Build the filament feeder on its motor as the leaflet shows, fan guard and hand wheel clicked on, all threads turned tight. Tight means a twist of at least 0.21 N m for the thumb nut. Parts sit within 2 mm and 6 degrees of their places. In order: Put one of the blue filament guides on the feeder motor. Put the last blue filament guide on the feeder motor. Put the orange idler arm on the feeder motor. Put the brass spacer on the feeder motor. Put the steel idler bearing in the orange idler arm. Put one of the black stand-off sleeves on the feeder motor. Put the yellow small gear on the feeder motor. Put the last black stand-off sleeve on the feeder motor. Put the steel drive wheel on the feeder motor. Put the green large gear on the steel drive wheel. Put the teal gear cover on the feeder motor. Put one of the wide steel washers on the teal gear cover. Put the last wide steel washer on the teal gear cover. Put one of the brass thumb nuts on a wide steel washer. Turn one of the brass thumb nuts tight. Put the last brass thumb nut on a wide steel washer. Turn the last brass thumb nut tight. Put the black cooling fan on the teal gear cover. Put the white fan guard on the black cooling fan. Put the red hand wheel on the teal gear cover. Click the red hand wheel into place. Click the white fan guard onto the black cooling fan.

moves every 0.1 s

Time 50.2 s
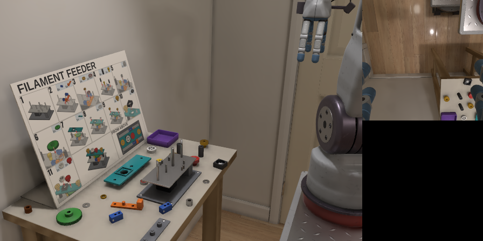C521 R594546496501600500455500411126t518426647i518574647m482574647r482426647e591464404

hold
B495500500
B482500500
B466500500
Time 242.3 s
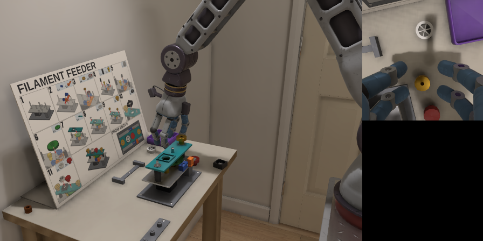C521 R493607484486598511560500580038t518473647i518527646m482527647r482473647e558479442

R501526498
R501519499
R500511500
hold
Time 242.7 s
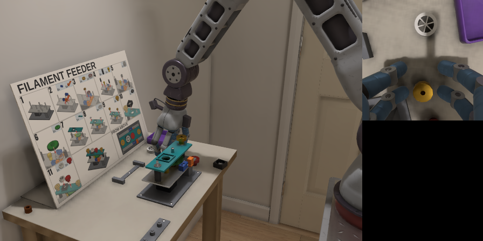C521 R493615483486598510560500580038t518473647i518527646m482527647r482473647e554482444

hold
hold
R500500500t500504500i500497500m500496500r500503500
R500501500t500508500i500493500m500493500r500507500
Rt500511500i500490500m500490500r500510500
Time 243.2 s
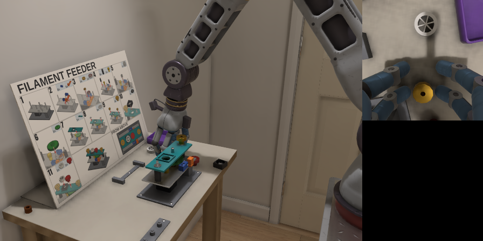C521 R493615483486598510560500580028t518479647i518523646m482523647r482477647e554482444

Rt500506500i500490500m500495500r500505500
Rt500504500i500495500m500495500r500505500
Rt500502499i500499499m500497499r500503499
Rt500505498i500496498m500492497r500508497
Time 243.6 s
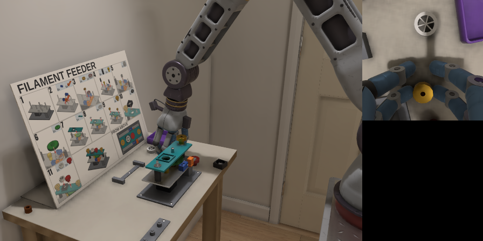C521 R493615483486598510560500580016t518484647i518516646m482520647r482480647e554482444

Rt500508496i500491496m500487495r500513495
Rt500508497i500490496m500486495r500514495
Rm500486495
hold
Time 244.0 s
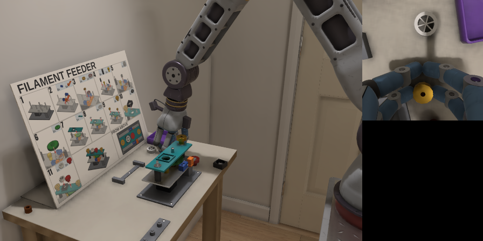C521 R493616483486598510560500580000t518493643i518508642m482519646r482481646e554482444

Ri500499500
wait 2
R500487500t500492503i500508504m500496500r500504500
R500472499m500495500r500505500
R499454495500497500500m500494500r500506500
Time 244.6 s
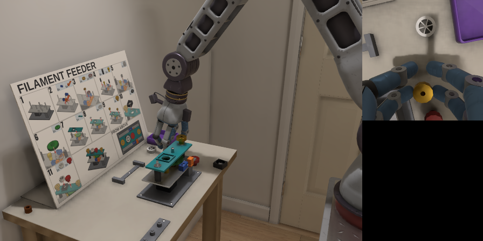C521 R493608483485598510559500580012t518486646i518514646m482519648r482481647e557480442

R497447489500492500500m500493499r500507499
R494453473500481500500m500492499r500508499
R491469457499470499500m500491498r500509498
R490482448499464499500
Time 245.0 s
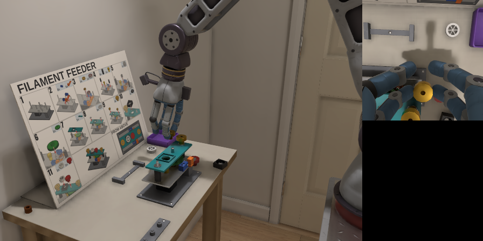C521 R490591470484598505532500595014t518485646i518515646m482519649r482481648e566473433

R490488447500463500500m500490496r500510496
R491491446500463500500m500489496
R491492446499464500500r500511496
R492492446499464500500m500488495r500512496
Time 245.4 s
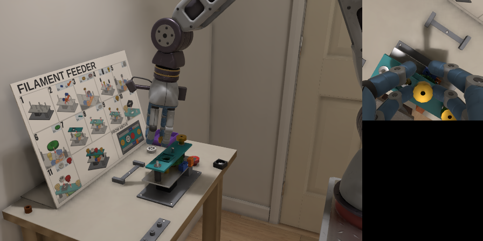C521 R486588451483599498487500599014t518485646i518515646m482519648r482481648e568471426

R493494449499464500500
R494500458499470500500m500487495r500513495
R496505470499479500500m500486495r500514495
R498505484499489500500
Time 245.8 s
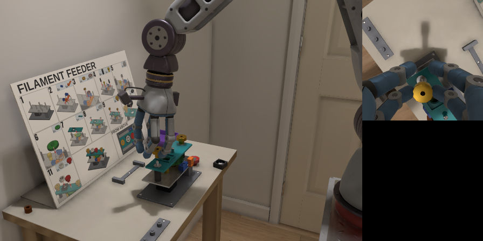C521 R484588433486599491447500585014t518485646i518515646m482518648r482481648e567471421

Rm500485494r500515494
Rr500516494
Rm500484494
Rr500517493
Rm500483493
